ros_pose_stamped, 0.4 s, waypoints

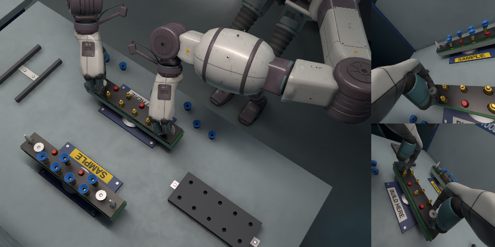R 753 -143 102, 0 -1 -100, 80 59 -1, 8, tips 21 38 152, 23 79 154, 9 54 90. L 743 85 101, 1 1 -100, -81 -59 -1, 8, tips 21 -38 152, 24 -78 154, 9 -54 88. Base. Camera 1088 428 1058, -36 -27 -89, -63 78 2
right_pose: {position: {x: 0.7535, y: -0.1431, z: 0.1016}, orientation: {x: 0.450, y: 0.893, z: -0.004, w: 0.000}}
right_gripper: {position: 0.0078}
right_thumb: {thumb_x: 0.0213, thumb_y: 0.0381, thumb_z: 0.1522}
right_index: {index_x: 0.0234, index_y: 0.0789, index_z: 0.1541}
right_middle: {middle_x: 0.0088, middle_y: 0.0536, middle_z: 0.0898}
left_pose: {position: {x: 0.7426, y: 0.0854, z: 0.1014}, orientation: {x: -0.891, y: 0.454, z: -0.002, w: 0.007}}
left_gripper: {position: 0.0080}
left_thumb: {thumb_x: 0.0209, thumb_y: -0.0379, thumb_z: 0.1523}
left_index: {index_x: 0.0235, index_y: -0.0784, index_z: 0.1539}
left_middle: {middle_x: 0.0087, middle_y: -0.0542, middle_z: 0.0878}
base: {forward: 0.0000, left: 0.0000, turn_left: 0.000}

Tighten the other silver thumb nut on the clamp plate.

right_pose: {position: {x: 0.7528, y: -0.1422, z: 0.1020}, orientation: {x: 0.725, y: 0.689, z: -0.004, w: 0.002}}
right_gripper: {position: 0.0000}
right_thumb: {thumb_x: 0.0245, thumb_y: 0.0604, thumb_z: 0.1451}
right_index: {index_x: 0.0274, index_y: 0.0575, index_z: 0.1469}
right_middle: {middle_x: 0.0087, middle_y: 0.0539, middle_z: 0.0837}
left_pose: {position: {x: 0.7426, y: 0.0867, z: 0.1014}, orientation: {x: -0.689, y: 0.725, z: 0.000, w: 0.010}}
left_gripper: {position: 0.0000}
left_thumb: {thumb_x: 0.0246, thumb_y: -0.0589, thumb_z: 0.1454}
left_index: {index_x: 0.0269, index_y: -0.0582, index_z: 0.1472}
left_middle: {middle_x: 0.0087, middle_y: -0.0544, middle_z: 0.0812}
base: {forward: 0.0000, left: 0.0001, turn_left: -0.001}
